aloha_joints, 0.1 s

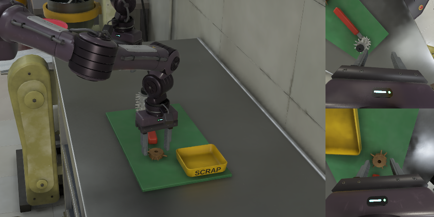R joints 78 44 -100 88 -71 -8 32, 494 -235 36, 0 1 -100, -98 -18 0, 59. L joints 119 13 -126 103 -56 21 -140, 454 46 178, 0 0 -100, -68 73 0, 68. Torso joints 744. Base. Camera 154 -1512 872, 24 85 -47, 97 -25 3
[2.082, 0.236, -2.197, 1.804, -0.977, 0.372, -2.443, 0.62, 1.364, 0.773, -1.744, 1.530, -1.242, -0.132, 0.563, 0.54, 0.744, 0.000, 0.000, 0.000]

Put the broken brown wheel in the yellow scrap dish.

[2.082, 0.236, -2.197, 1.805, -0.977, 0.372, -2.442, 0.62, 1.344, 0.766, -1.750, 1.512, -1.218, -0.142, 0.551, 0.54, 0.744, 0.000, 0.000, 0.000]
